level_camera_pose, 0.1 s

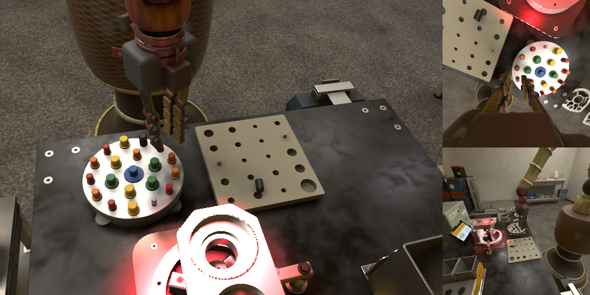R -56 462 417, 0 100 0, -74 0 -67, 25. Base. Camera 547, 6 76 65, 100 -8 0
R486615354500600500426500433025 B500500500

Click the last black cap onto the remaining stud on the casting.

R489616353500600500439500420024
